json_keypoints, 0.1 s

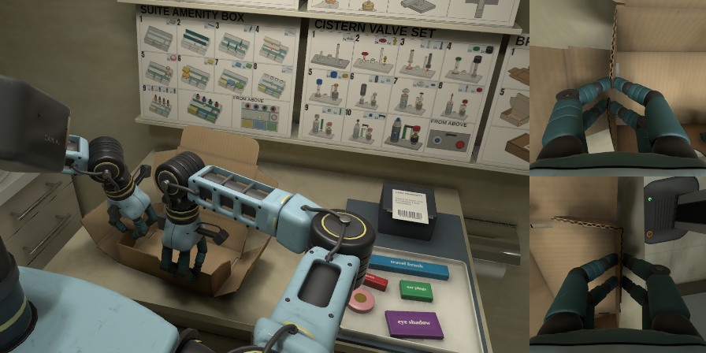R 437 -2 47, -7 1 -100, -99 15 7, 0, tips 19 -5 130, 19 8 131, -19 7 130, -19 -5 130. L 538 143 40, 25 -7 -96, -17 -98 3, 0, tips 19 0 128, 19 -14 129, -19 -21 129, -19 -6 126. Base. Camera -146 -289 690, 82 18 -55, 24 -97 2
{"right": {"points": [444.5, -3.5, 167.2, 446.4, -3.5, 46.8, 426.7, -0.4, 48.2], "thumb": [18.7, -4.8, 129.6], "index": [18.6, 7.6, 131.1], "middle": [-18.6, 7.3, 130.3], "ring": [-18.6, -5.2, 129.5]}, "left": {"points": [507.1, 152.4, 156.2, 535.9, 133.7, 40.8, 539.3, 153.3, 40.2], "thumb": [18.5, -0.2, 128.4], "index": [18.6, -13.8, 129.1], "middle": [-18.6, -20.8, 129.1], "ring": [-18.6, -6.1, 126.0]}, "base": [0.0, 0.0, 0.000]}

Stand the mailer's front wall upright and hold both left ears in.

{"right": {"points": [445.6, -3.1, 162.8, 447.4, -3.3, 42.4, 427.7, -0.1, 43.7], "thumb": [18.6, 15.2, 117.3], "index": [18.6, -26.4, 108.1], "middle": [-18.6, -23.5, 109.1], "ring": [-18.6, 23.4, 110.0]}, "left": {"points": [505.8, 145.9, 152.4, 533.0, 127.0, 36.6, 536.5, 146.7, 35.9], "thumb": [18.5, -6.7, 124.9], "index": [18.6, -0.8, 123.6], "middle": [-18.6, -12.8, 126.6], "ring": [-18.6, -13.2, 122.0]}, "base": [-0.1, -0.1, 0.000]}
